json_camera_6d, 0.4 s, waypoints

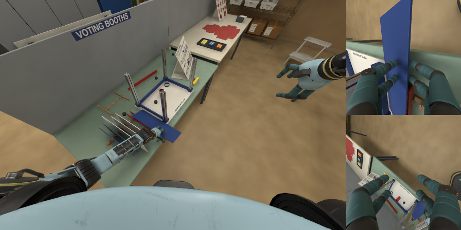R 425 -113 435, 11 4 99, -6 100 -4, 56, tips 19 -37 131, 19 36 131, -19 36 131, -19 -36 131. L -92 136 848, 29 9 95, -47 88 6, 21, tips 19 18 131, 19 -19 131, -19 -18 131, -19 19 131. Base. Camera 840, 0 -56 -83
{"right": {"position": [0.425, -0.113, 0.435], "rotation": [0.992, 0.053, -0.110, -0.058, 0.998, -0.036], "gripper": 0.056, "thumb": [0.019, -0.037, 0.131], "index": [0.019, 0.036, 0.131], "middle": [-0.019, 0.036, 0.131], "ring": [-0.019, -0.036, 0.131]}, "left": {"position": [-0.092, 0.136, 0.848], "rotation": [0.834, 0.463, -0.299, -0.467, 0.882, 0.063], "gripper": 0.021, "thumb": [0.019, 0.018, 0.131], "index": [0.019, -0.019, 0.131], "middle": [-0.019, -0.018, 0.131], "ring": [-0.019, 0.019, 0.131]}, "base": [0.000, 0.000, 0.000]}

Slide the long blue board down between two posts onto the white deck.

{"right": {"position": [0.426, -0.113, 0.435], "rotation": [0.992, 0.054, -0.110, -0.058, 0.998, -0.036], "gripper": 0.057, "thumb": [0.019, -0.037, 0.131], "index": [0.019, 0.037, 0.131], "middle": [-0.019, 0.037, 0.131], "ring": [-0.019, -0.037, 0.131]}, "left": {"position": [-0.094, 0.135, 0.848], "rotation": [0.834, 0.457, -0.309, -0.463, 0.884, 0.057], "gripper": 0.020, "thumb": [0.019, 0.018, 0.131], "index": [0.019, -0.018, 0.131], "middle": [-0.019, -0.019, 0.131], "ring": [-0.019, 0.019, 0.131]}, "base": [0.000, 0.000, 0.000]}
